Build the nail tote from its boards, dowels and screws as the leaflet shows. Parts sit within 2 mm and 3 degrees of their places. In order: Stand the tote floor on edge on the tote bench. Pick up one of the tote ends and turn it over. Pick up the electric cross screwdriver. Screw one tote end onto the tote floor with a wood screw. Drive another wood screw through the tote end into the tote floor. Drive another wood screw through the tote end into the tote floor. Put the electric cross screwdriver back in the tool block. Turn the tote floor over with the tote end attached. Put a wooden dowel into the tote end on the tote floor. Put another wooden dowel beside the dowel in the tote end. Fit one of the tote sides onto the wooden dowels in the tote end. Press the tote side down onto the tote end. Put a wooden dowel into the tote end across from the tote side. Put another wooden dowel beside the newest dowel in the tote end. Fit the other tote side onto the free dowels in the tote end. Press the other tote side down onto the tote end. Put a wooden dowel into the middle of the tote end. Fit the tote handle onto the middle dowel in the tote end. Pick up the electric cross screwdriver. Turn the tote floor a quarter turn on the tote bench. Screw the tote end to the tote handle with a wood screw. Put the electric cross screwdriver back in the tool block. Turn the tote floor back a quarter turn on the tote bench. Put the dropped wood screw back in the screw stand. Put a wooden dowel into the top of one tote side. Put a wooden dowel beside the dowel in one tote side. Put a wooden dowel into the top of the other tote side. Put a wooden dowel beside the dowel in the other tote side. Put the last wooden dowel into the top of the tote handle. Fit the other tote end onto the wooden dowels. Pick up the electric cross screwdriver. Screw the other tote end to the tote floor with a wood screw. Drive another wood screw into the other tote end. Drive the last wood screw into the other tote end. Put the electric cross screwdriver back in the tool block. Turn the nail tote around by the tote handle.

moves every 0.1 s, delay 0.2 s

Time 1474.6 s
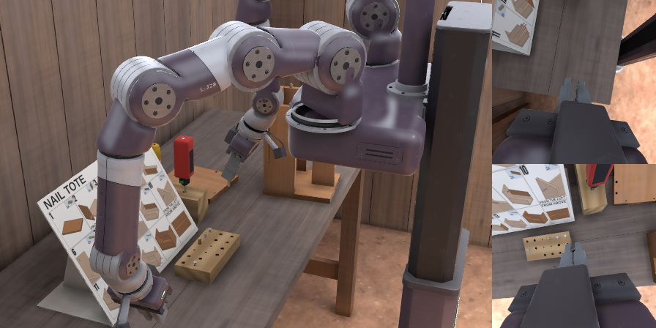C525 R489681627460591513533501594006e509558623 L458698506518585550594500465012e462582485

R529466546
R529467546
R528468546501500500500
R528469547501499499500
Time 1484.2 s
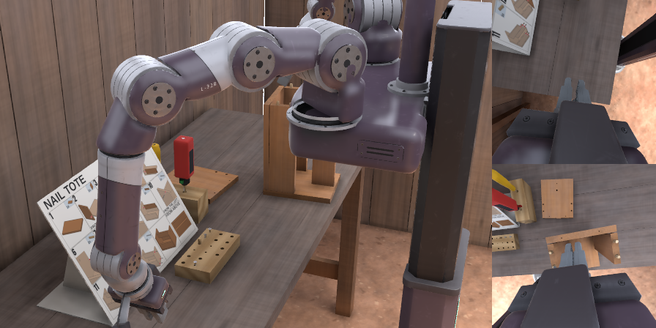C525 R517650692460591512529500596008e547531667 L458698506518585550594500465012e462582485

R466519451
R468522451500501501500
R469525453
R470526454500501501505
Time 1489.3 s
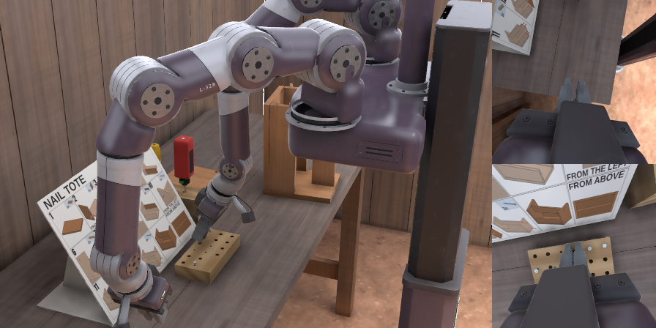C525 R469714605461591515536500593006e498590598 L458698506518585550594500465012e462581485

R519468538500499500500
R524470543
R529470543
R534469542501500500500
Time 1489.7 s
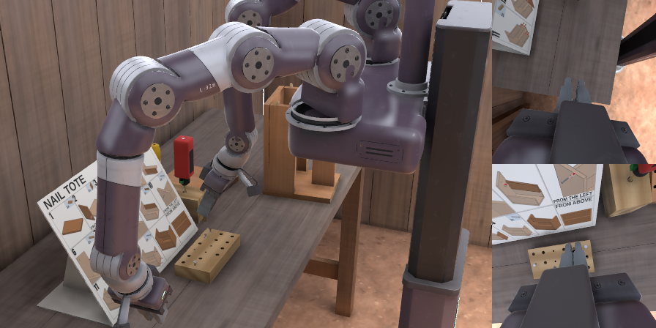C525 R474701617460591514535501594006e499577611 L458698506518585550594500465012e462582485

R537469539501499500500
R539469538
R541470536501499500500
R542470535
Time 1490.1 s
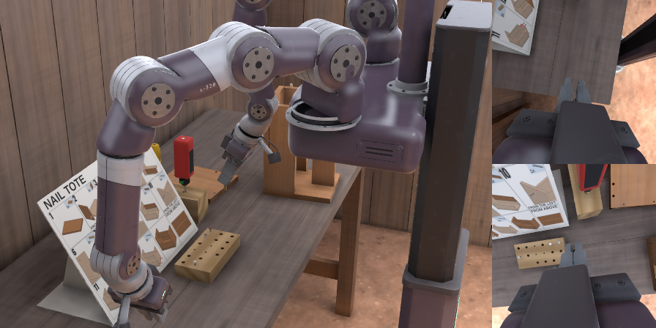C525 R487688633460591513533501594006e506565630 L458698506518585550594500465012e462582485

R542470535
R542470535
R543471534501499500500
R543471534
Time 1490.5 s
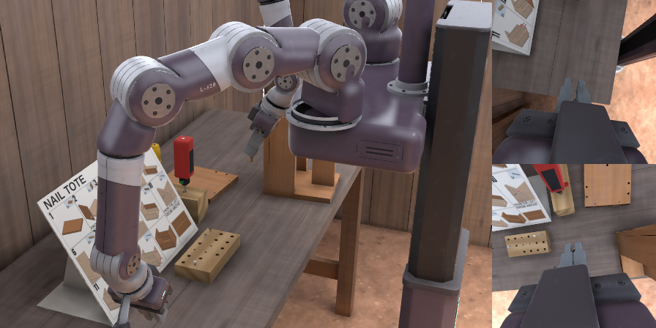C525 R503675648459590513533501595006e522552648 L458698506518585550594500465012e462582485

R543471535
R543471535500499499500
R542471536
R541472536500499499500
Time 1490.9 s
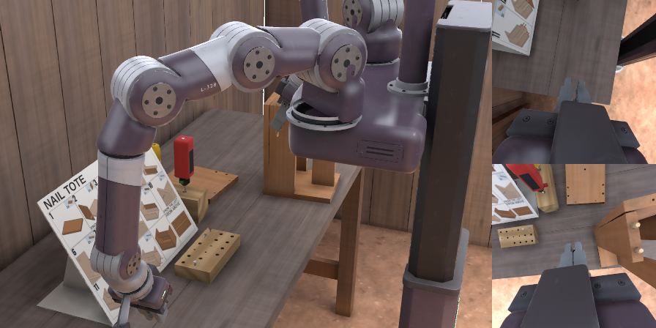C525 R520663662458590513531501595006e545540660 L458698506518585550594500465012e462582485

R540473538
R539473541500499500500
R536476541
R532481540500499499500
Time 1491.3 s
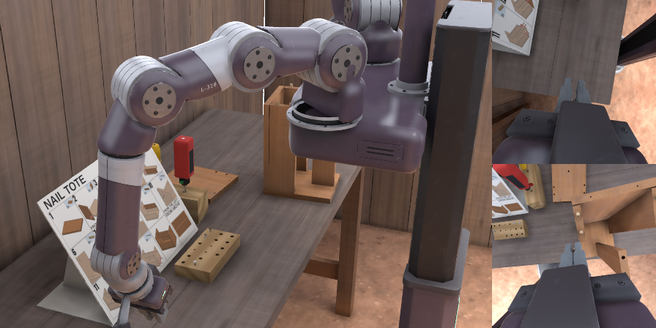C525 R535651677458590512530501595006e563529665 L458698506518585550594500465012e462582485

R524494531
R516505522
R508513512501500500500
R504516505
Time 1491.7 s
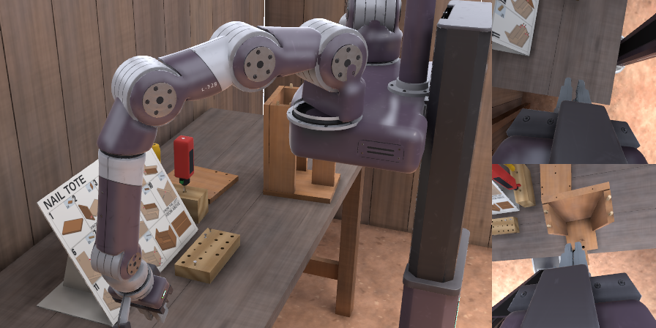C525 R546646691458590511529501596006e570527669 L458698506518585550594500465012e462582485

R501513501
R501507499
R501502499
hold
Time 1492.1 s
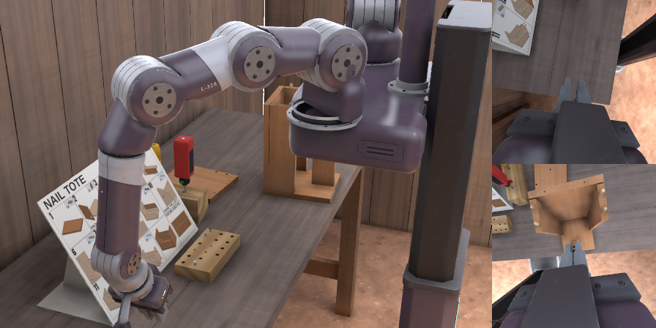C525 R548652694458590512529501596006e571532672 L458698506518585550594500465012e462582485

hold
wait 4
R499501499500499500500
R497503500
R498504500
